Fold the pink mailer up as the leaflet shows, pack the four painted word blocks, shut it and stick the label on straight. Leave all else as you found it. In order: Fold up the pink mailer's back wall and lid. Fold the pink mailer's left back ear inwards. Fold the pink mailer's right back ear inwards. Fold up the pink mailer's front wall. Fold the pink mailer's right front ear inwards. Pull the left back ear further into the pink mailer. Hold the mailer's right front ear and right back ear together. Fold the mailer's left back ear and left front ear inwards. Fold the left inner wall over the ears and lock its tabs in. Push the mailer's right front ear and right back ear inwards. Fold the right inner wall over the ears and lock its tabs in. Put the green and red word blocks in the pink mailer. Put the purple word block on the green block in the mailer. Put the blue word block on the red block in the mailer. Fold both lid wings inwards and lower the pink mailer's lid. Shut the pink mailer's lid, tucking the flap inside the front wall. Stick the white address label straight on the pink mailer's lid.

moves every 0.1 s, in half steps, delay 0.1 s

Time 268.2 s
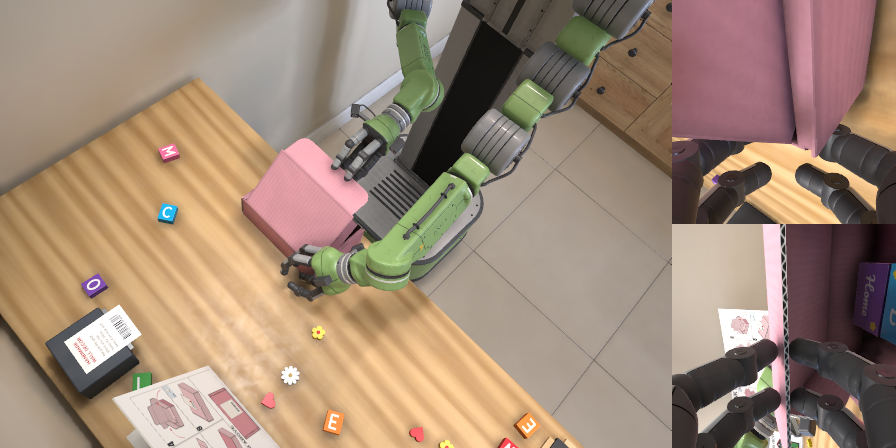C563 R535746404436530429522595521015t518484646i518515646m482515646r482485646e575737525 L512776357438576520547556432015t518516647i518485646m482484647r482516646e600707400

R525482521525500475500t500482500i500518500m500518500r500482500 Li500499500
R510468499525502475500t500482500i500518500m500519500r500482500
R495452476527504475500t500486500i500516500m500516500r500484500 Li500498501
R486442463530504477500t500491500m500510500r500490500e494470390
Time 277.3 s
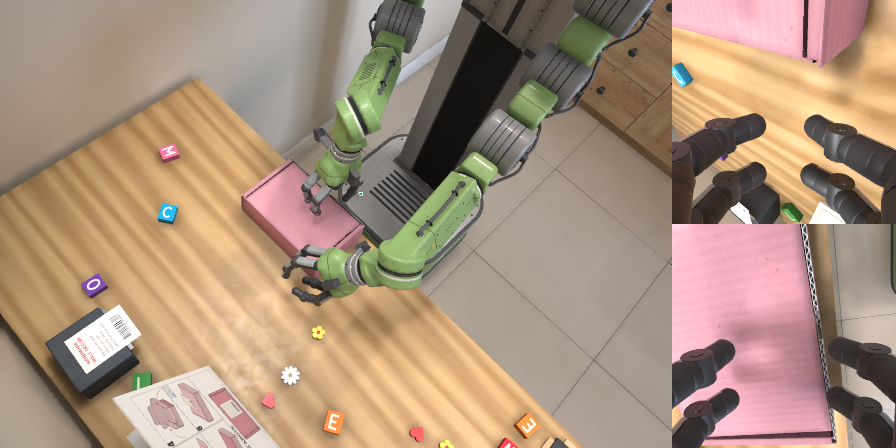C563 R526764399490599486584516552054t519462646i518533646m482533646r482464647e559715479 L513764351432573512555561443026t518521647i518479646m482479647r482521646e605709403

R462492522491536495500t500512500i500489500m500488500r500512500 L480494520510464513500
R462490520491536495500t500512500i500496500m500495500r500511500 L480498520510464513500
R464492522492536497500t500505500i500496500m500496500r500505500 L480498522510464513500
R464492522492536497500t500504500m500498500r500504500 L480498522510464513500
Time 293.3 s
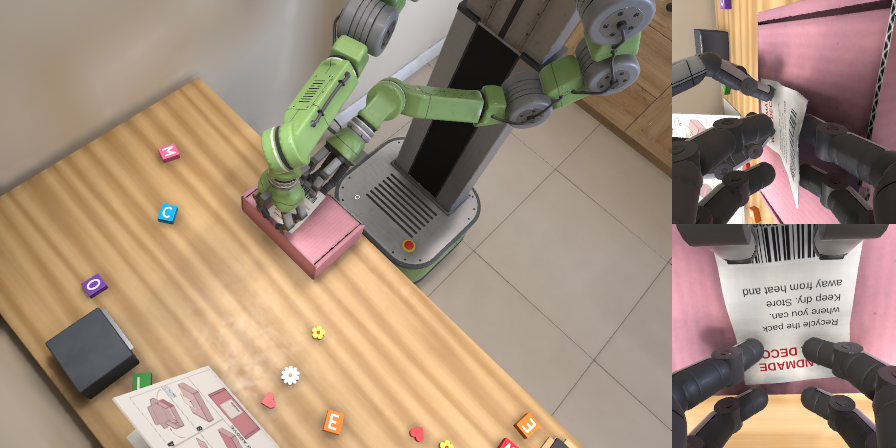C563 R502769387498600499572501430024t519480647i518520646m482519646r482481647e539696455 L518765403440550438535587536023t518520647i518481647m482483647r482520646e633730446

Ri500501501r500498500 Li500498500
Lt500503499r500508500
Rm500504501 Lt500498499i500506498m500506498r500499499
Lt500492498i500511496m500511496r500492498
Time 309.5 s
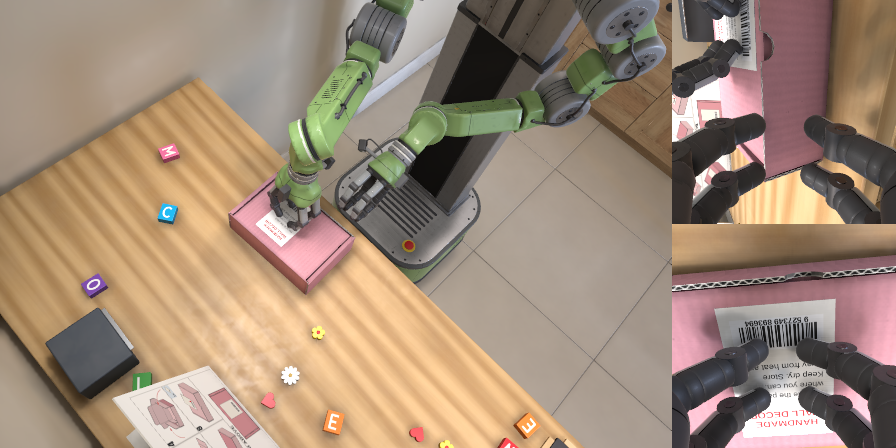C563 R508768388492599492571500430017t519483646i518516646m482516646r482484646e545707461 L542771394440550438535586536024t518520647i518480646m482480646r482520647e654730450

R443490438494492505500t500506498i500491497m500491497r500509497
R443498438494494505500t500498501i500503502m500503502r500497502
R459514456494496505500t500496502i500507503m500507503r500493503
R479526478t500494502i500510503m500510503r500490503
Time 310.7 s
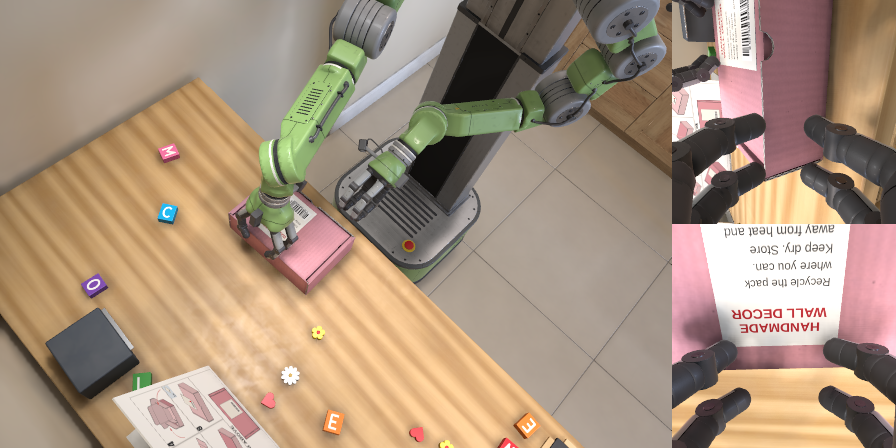C563 R495768373489599487575500434058t518461646i518535644m482532646r482468646e536690448 L542771394440550438535586536024t518520647i518480646m482480646r482520647e654730450

Rt500520497i500474496m500476493r500524493
Rt500530493i500462489m500467487r500533487
Rt500523495i500473492m500481493r500519493 L496500496
Rt500494503i500517505m500521506r500479506 L481500478500496500500
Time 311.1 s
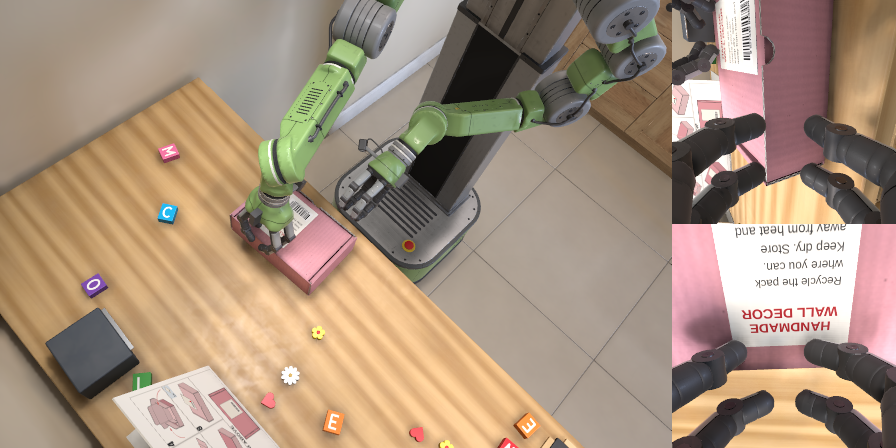C563 R494769373489599488575501434009t518482642i518507639m482506638r482494639e536690448 L542771394440550438535586536024t518520647i518480646m482480646r482520647e654730450

Rt500479507i500529509m500526508r500474508 L469498459500492500500
Rt500476507 L474498465
Rt500479505i500518504 L488498485500498500500
Rt500481503i500515503 L498500498
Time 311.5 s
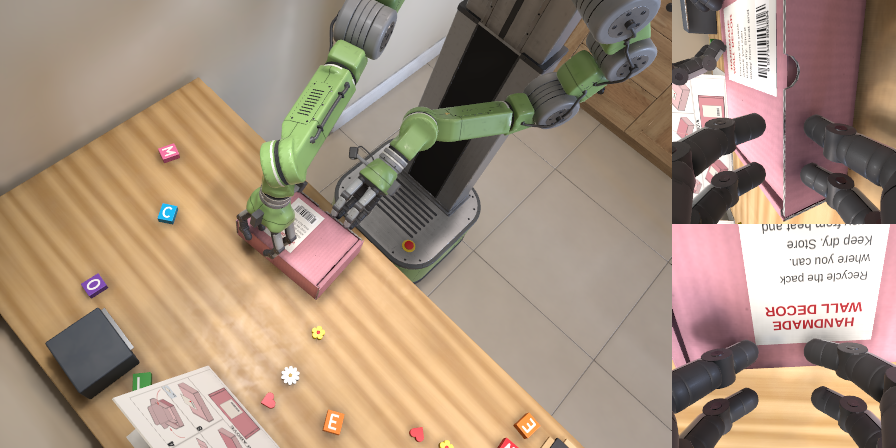C563 R495768372488598487575500434036t518473645i518525644m482530646r482470646e536690447 L537771388442550436534586537024t518520647i518480646m482480646r482520647e647731448

Ri500513503
R498500502t500486502i500512502 L498500502
Rt500490501i500512502
R500502500t500501500i500510502
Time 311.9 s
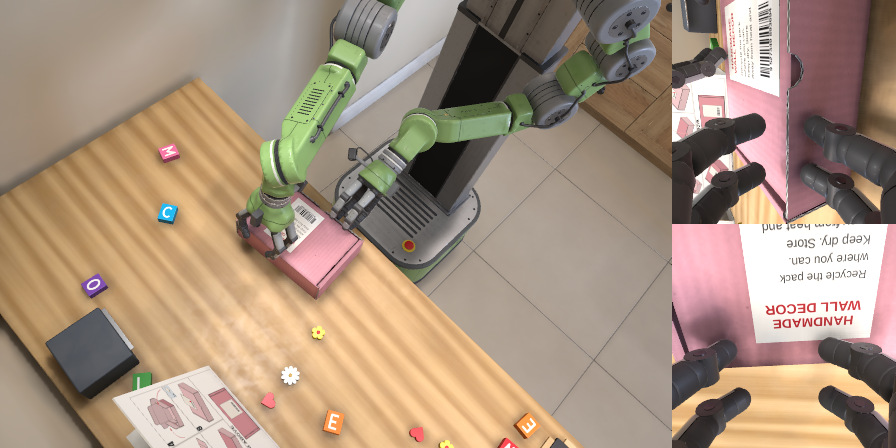C563 R495768372489599488575500434063t518457648i518535647m482532647r482469647e536689447 L537771388442550436534586537024t518520647i518480646m482480646r482520647e647732448

Rt500510499i500500501
Rt500512498i500498500 L502498502
R507506509t500504498i500489498m500492498r500508498 L500498498
R517516524t500512497i500473493m500478494r500522494 L497500492500498500500
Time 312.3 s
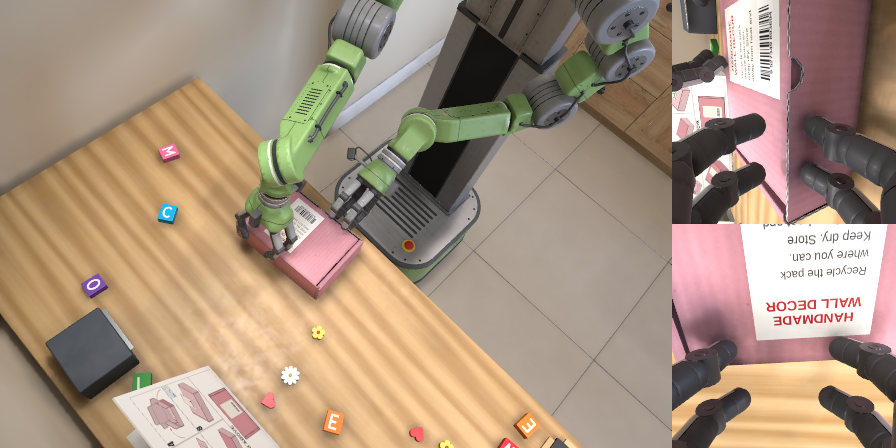C563 R495768372489599487575500434054t518466647i518536647m482531646r482469647e536690448 L537771388442550436534586537024t518520647i518480646m482480646r482520647e647731448

R527522539t500517495i500466489m500471490r500529490 L493500489498498500500
R533520547t500501501i500505501m500509502r500491502 L493498493498498500500
R535518542502500498500t501494503
R537518538t501494503i500520506
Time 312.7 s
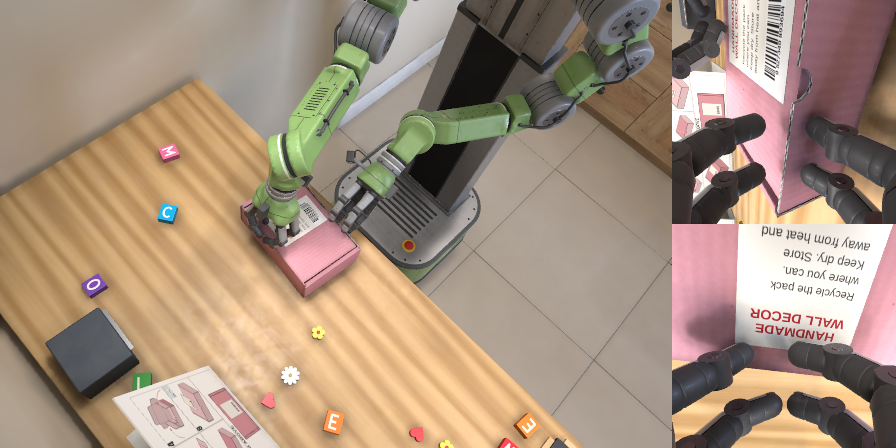C563 R499768378487598486575501434033t517469646i518519644m482518644r482482644e542702456 L537771386443551435534586537026t517522647i518480646m482480646r482520647e646732448

R535520538504502496500t502500501 Lt501497499
R535522538t503501500 Lt502497499
R537522538t503508499i500497500m500494499r500506499 Lt502496499
R539522538t502520496i500485496m500482495r500518495
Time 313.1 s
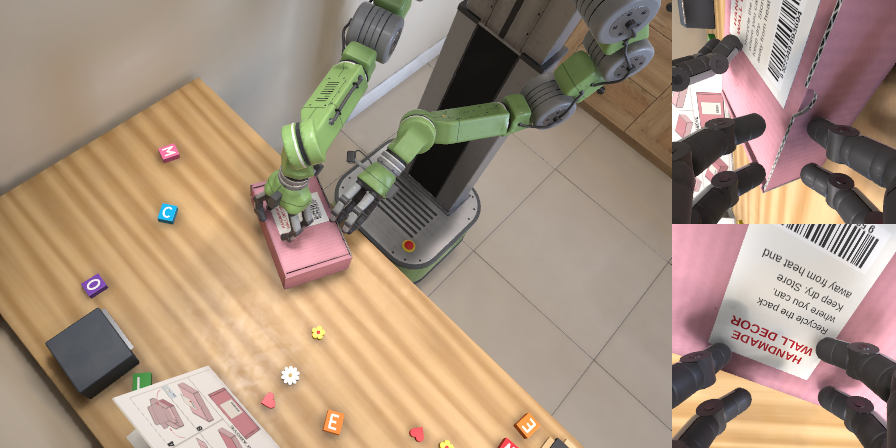C563 R504768384487598488576502435057t516455648i518528646m482531646r482469646e546708462 L537772386443551435535586537026t517522646i518480646m482480646r482520647e646731448

R541520538503502494500t502532493i500473490m500469489r500531489
R540518536t502539491i500470488m500469487r500531487 Lt503495500
R539516528t503537492i500482493m500482493r500518493 Lt503495500
R534516514497506492500t502512500i500529509m500526508r500474508 Lt504495500
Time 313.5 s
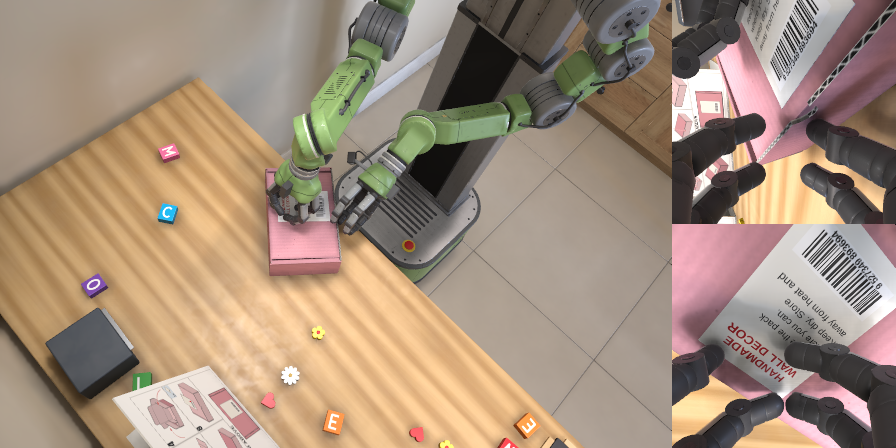C563 R509769393487599491577504436027t516455647i518498635m482506639r482494639e549712468 L538772385444551435536586537024t516521647i518480646m482480646r482520647e646731448

Rt503516500 Lt505496499
Rt503521499
Rt504528498i500516503 Lt506495498
R514510502t503533497i500514503 L487494506t505495499
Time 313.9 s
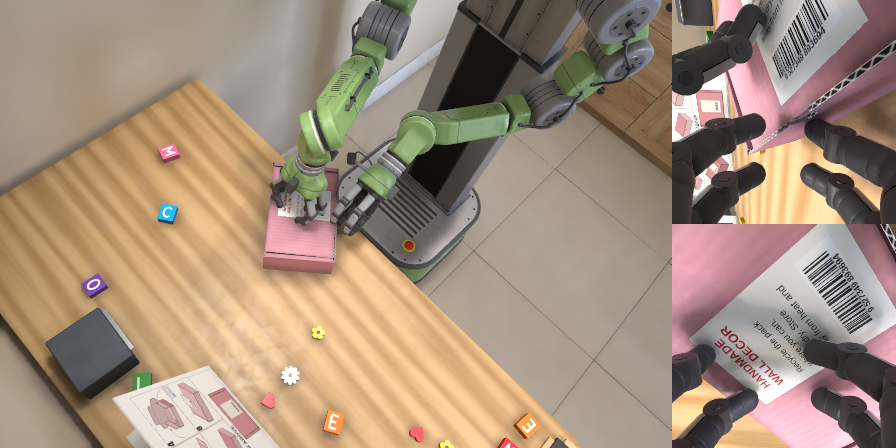C563 R510769393488599490576503435058t516448647i518522644m482530646r482470646e550712469 L538772385444551434536586537024t517520647i518480646m482480646r482520647e646732448

R514492502t503536496i500515503 L491494505
R504480498495506493500t503539494i500515503 L493494505t505496499
R472480483487506491500t503541493i500511502 L494494503
R437488477479506490500t502535491i500499500 L498496502
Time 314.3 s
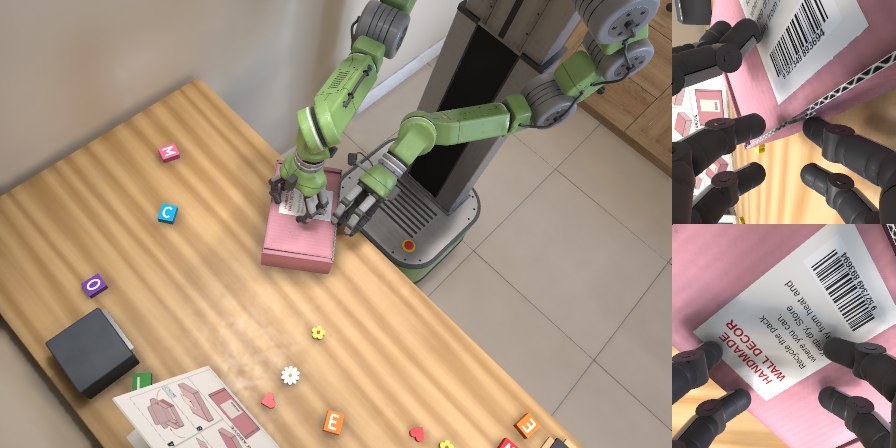C563 R507766392490599488576499435055t519467647i518539647m482531646r482469646e548711469 L538772385444551435535586537023t519519647i518480646m482480646r482520647e647732449

R421494475477504489500i500494499
R415496477477504491500 Lt503497498
R411496480479504492500t501503499i500496500 Lt500499499
R418508483481502494500t500494502 Lt498503500
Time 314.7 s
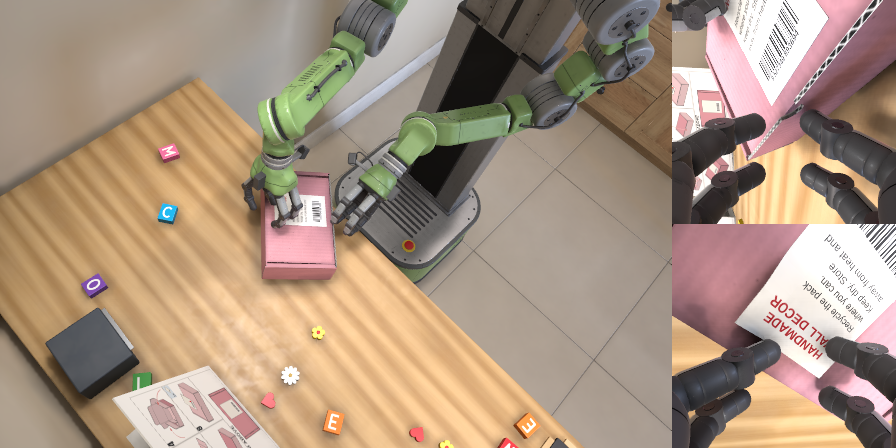C563 R490766387497596474574484434025t520492640i518533646m482531646r482469646e537707467 L537772385443550435533587537020t523517645i518480646m482480646r482520647e647732449

R442534488488500497500t499489504 Lt497503501
R469552493t499487504 Lt497502501
R490542499t499483506 Lt498501501
R500538504t500477508
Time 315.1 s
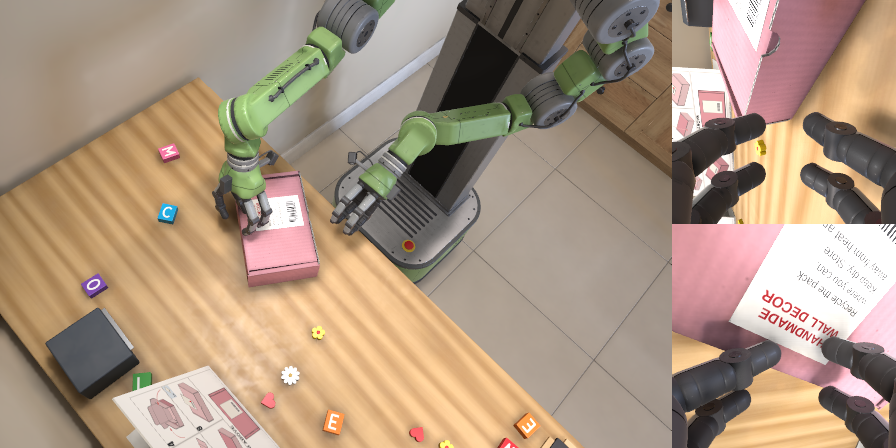C563 R482770384499595468574479436025t520492637i518533646m482531646r482469646e530703464 L538771386443550435533587537023t519520646i518480646m482480646r482520647e647732449

Rt499472509
Rt499468510
Rt499465510
Rt499461510
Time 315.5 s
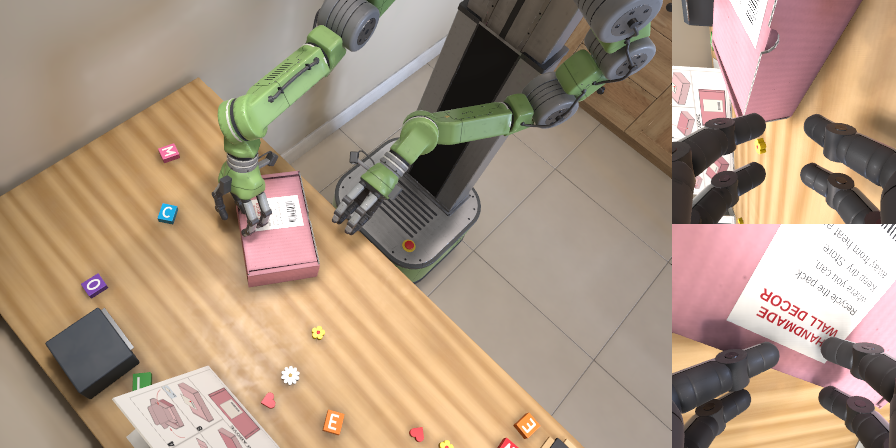C563 R483769384499595468573479435026t519489637i518531646m482531646r482469646e530703463 L538771386443550435533587537023t519520647i518480646m482480646r482520647e647732449

Rt498457510 L494502497
Rt498454510 L491504495
R495542509500500500500t498453509
Rt498453507 L494504497
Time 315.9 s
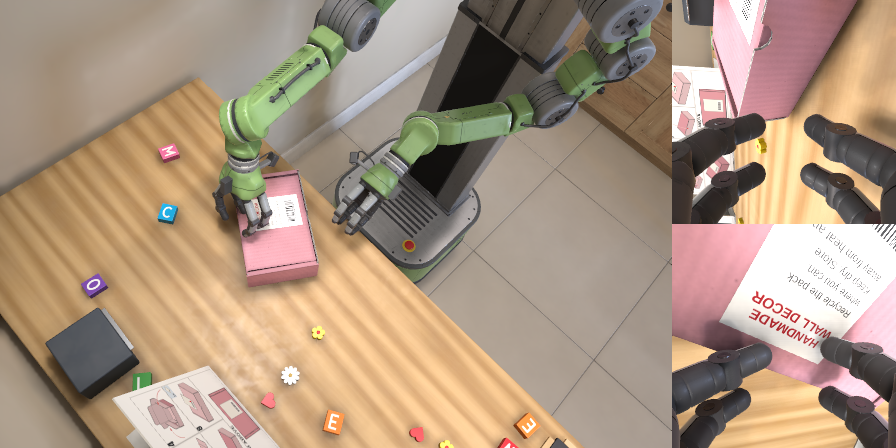C563 R483768383498595468573480435033t518483640i518532647m482531646r482469646e530702463 L538771385443550435533587537023t519520647i518480646m482480646r482520647e646732448

Rt499453506
hold
Rt499455505
R500554518t500455504
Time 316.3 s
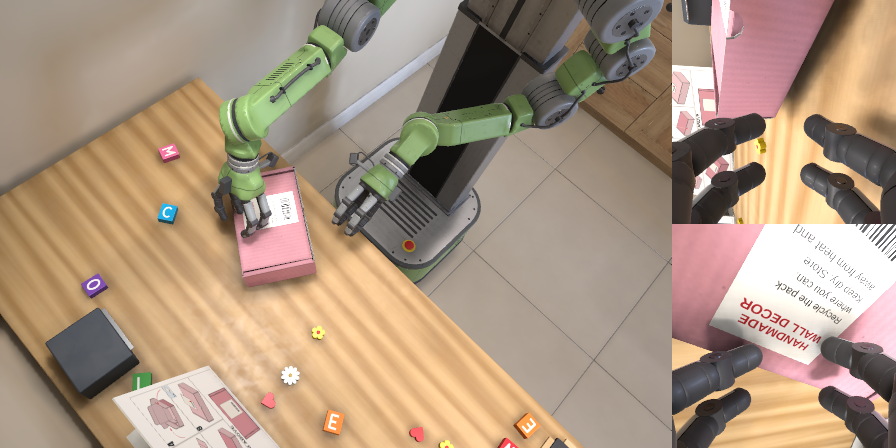C563 R482767382497595468573480435037t517479642i518532647m482531646r482469646e530702463 L538772385443550435533587537023t519520647i518480646m482480646r482520647e646732448

hold
Rt501456503
R500552520t502456503i500501500
R504548520t502456503
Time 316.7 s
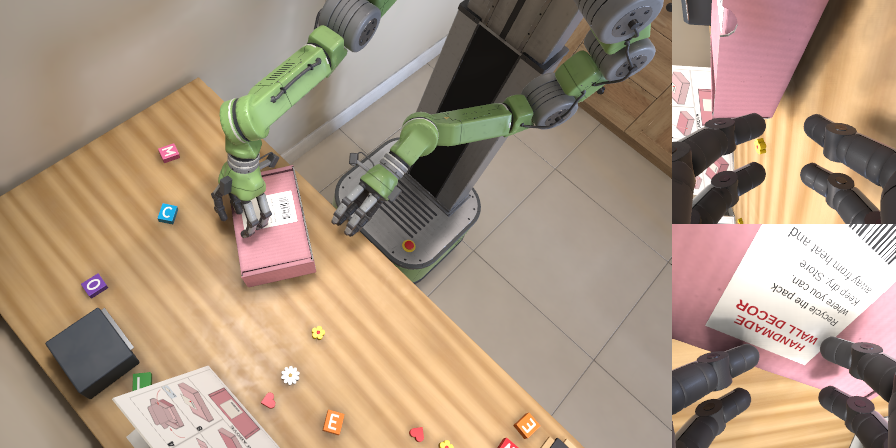C563 R482767382497595468573480435039t517477642i518531647m482531646r482469646e530702463 L538772385443550435533587537023t519520647i518480646m482480646r482520647e646732448

R506546519
R506542521t502458503
R504538522t503459502
R506536517t503461502
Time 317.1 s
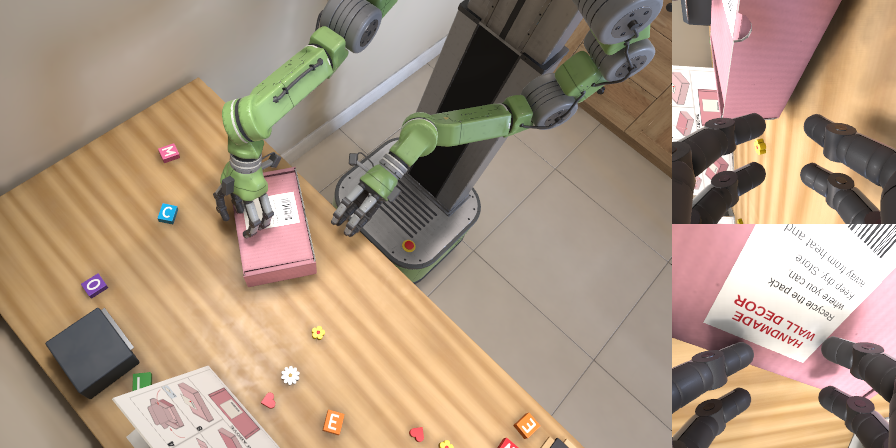C563 R484767382497595468573480435045t518471644i518532647m482531646r482469646e531703464 L538772385443550435533587537023t519520647i518480646m482480646r482520647e646732448

R506532517t503464501
R504530516t502467502
R504526514t501472501
R505522511t501476501
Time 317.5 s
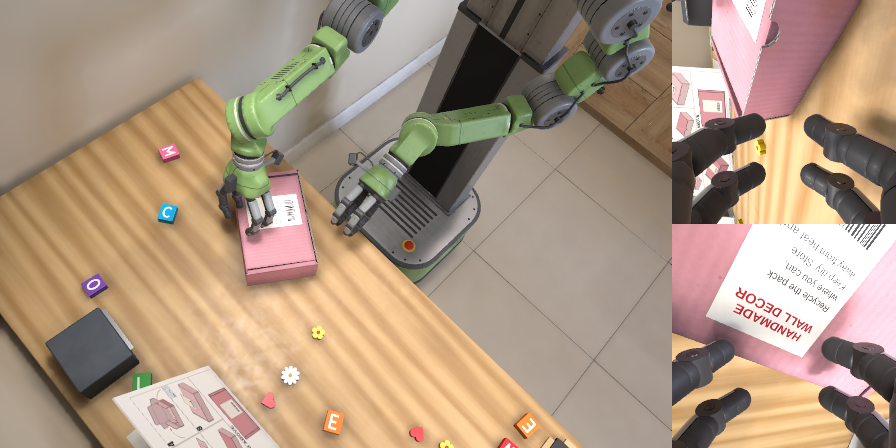C563 R485766383497595469573481434056t520461646i518532647m482531646r482469646e532704464 L538772385443550435533587537023t519520647i518480646m482480646r482520647e646732448

R505516511t501481501
R503510512t501486501
R503492512t500492501
R504472514t500497500
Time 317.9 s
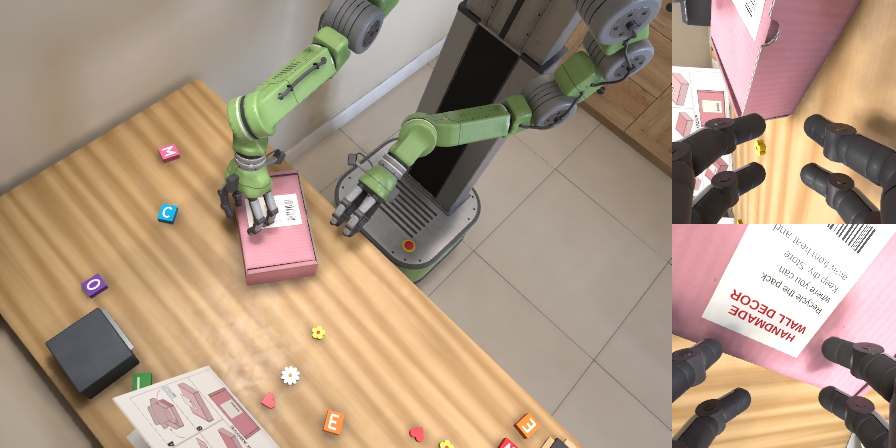C563 R486765383497595469573481435065t519451648i518532647m482531646r482469646e533704465 L537772385443550435533587537023t519520647i518480646m482480646r482520647e646732448

R503452510t499508500
R505444507t499518499
R505462506t499517499
hold
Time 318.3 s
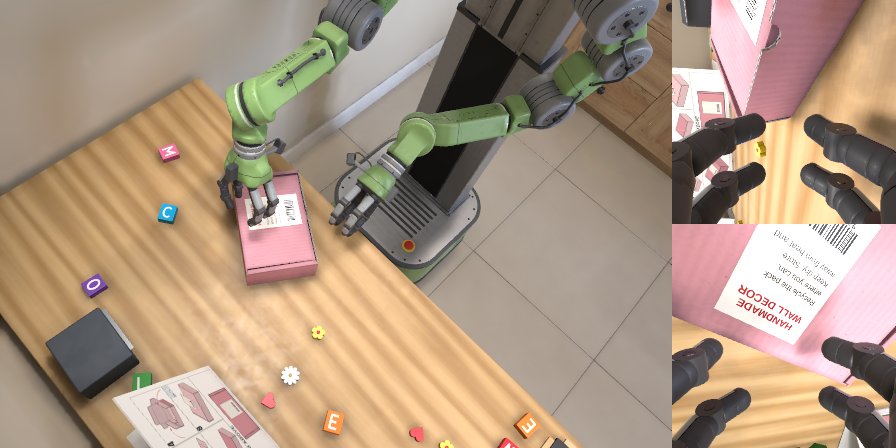C563 R486756385498595468573480435056t519460648i518532647m482531646r482469646e534703467 L537772385443550435533587537023t519520647i518480646m482480646r482520647e646732449

Rt500505499
R500500502
R501498508t500499500i500502500m500503500r500497500 L502496500t500502500i500498500m500498500r500502500
R499490542500502504500t500494500i500506500m500507500r500493500 L527472489500504496500t500508500i500492500m500493500r500508500
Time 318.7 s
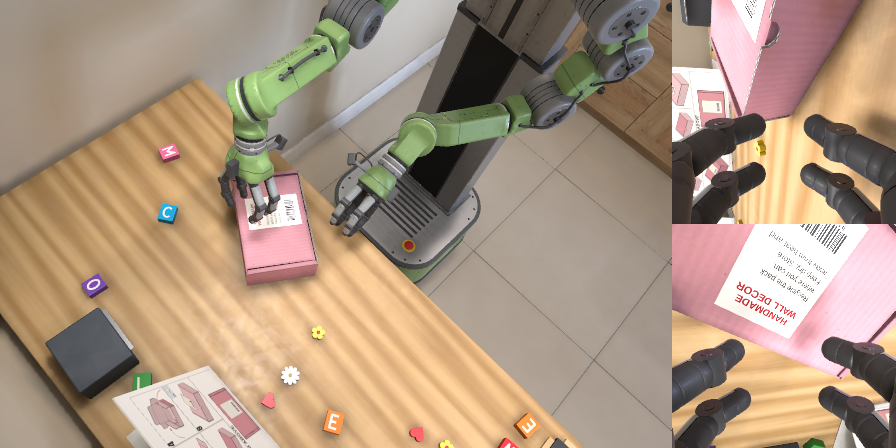C563 R486756385498595468573480435049t518468647i518532647m482532646r482469646e534703467 L537772385443550435533587537024t519520647i518480646m482480646r482520647e646732449

R497478583503502510500 L554444476499508490500t500513500i500487500m500487500r500513500
R496472607503504512500 L559436471498514482500t500515500i500484500m500484500r500516500
R495470611505504511500 L551442470495518476500
R492474610505504511500 L541448471495522472500
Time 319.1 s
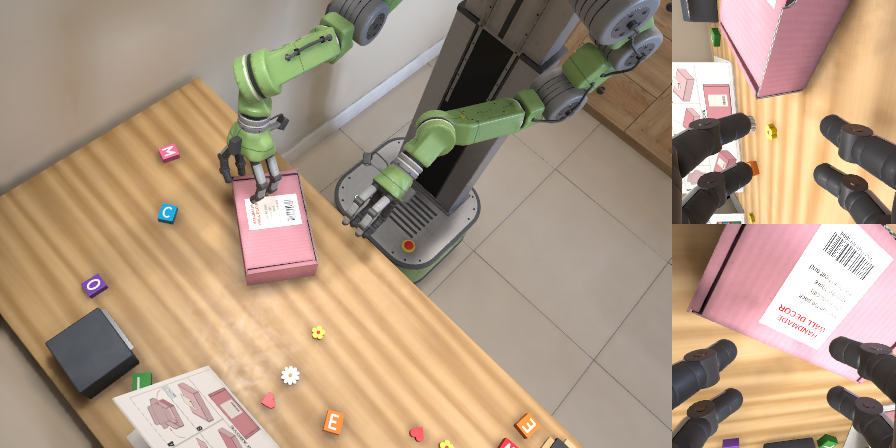C563 R485750405490595470573486433060t518462647i518538647m482538646r482462646e540710480 L548760379443556440546583532056t519536647i518464647m482464647r482535647e652726452

R490476608505504511500e527530559 L535452470495524470500
R490476608505504511500 L533454470497524470500
R492474610507504511500 L535454472497522470500
R494474609507504511500 L537452474494522468500
